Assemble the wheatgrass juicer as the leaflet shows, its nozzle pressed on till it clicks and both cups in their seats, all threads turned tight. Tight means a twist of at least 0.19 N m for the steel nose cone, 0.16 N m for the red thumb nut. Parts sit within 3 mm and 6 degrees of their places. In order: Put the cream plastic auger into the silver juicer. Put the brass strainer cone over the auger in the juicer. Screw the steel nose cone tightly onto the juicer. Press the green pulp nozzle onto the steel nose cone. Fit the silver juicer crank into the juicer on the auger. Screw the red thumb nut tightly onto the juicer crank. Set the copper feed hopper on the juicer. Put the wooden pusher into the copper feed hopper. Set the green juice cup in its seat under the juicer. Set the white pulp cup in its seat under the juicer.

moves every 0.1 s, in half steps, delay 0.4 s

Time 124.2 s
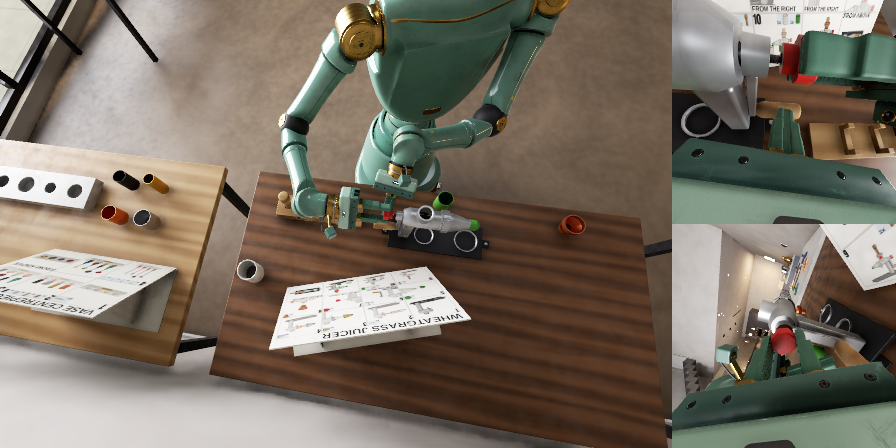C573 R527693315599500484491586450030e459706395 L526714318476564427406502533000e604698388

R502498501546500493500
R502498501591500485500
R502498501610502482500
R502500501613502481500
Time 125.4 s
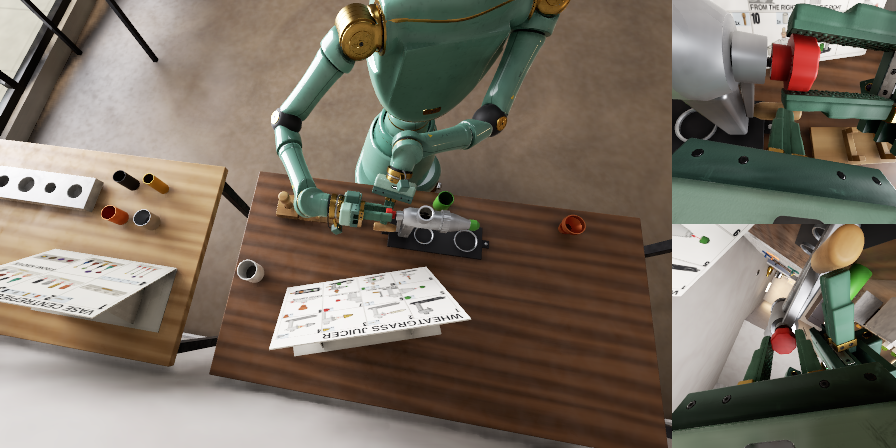C573 R528693315599500483514560579030e455700394 L525715317476564427406502533000e603697387

R502504504614502484500
R502504504614500484500e485478497
R501504506614500484500
R501502506614500484500
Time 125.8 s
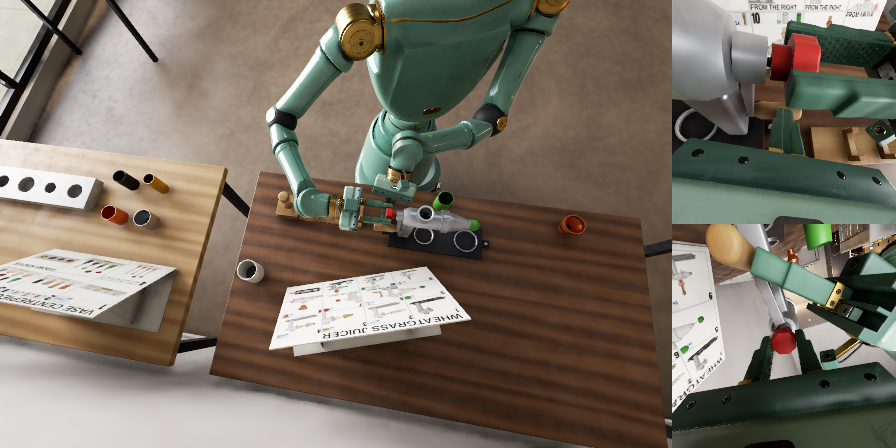C573 R528693315598499482517470594030e451695393 L526715317476564427406502533000e603697387

R501502506614500484500
R503502507605500485500
R501502508569498492500
hold
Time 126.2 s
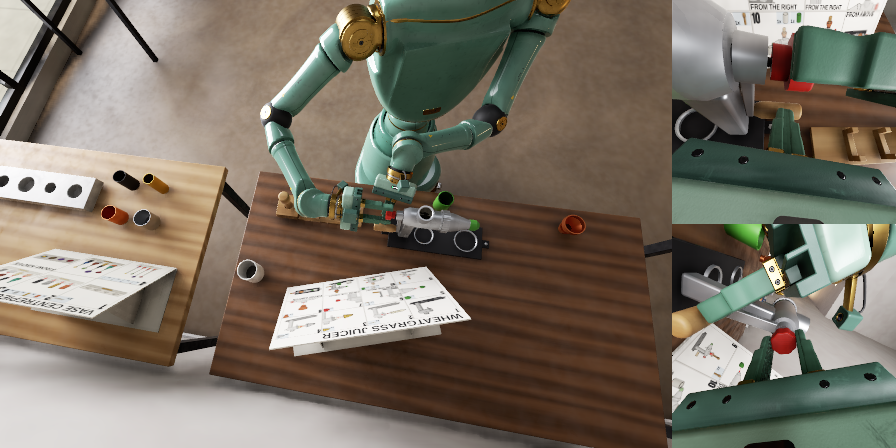C573 R528693314598499482509414551030e449692392 L526715317476564427406502533000e603697387

hold
hold
R501500506500498503516
R501500506492498504500
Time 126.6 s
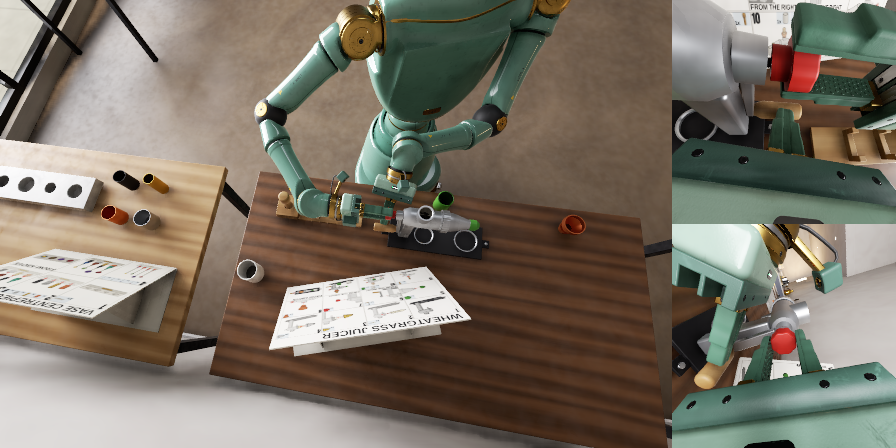C573 R528693314598500481498400492030e446686391 L526715317476564427406502533000e603697387

R500498503454498510500
R500498500412498514500e511524505
R500500500390498518500
R502500501387498519500
R502498501387498519500
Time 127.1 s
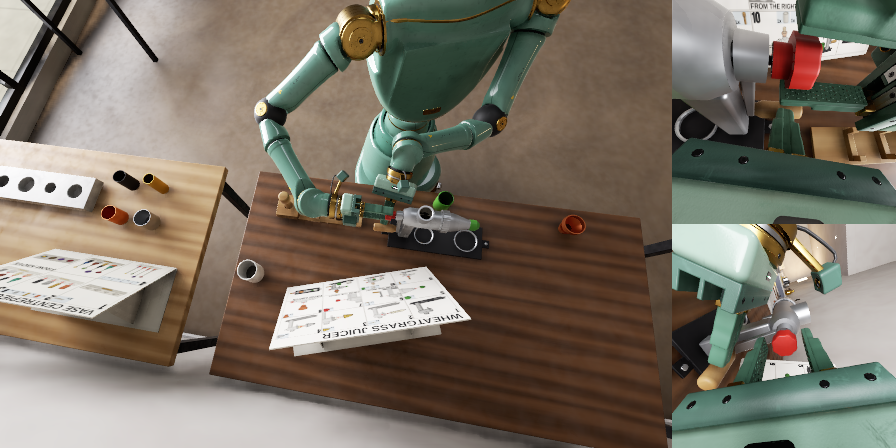C573 R528693315598501482500400498046e446687391 L526716317476564427406502533000e603697387

R500498500387500519500e517530507
R500500500388500517500
R499500502388498517500
R500498500387498519500
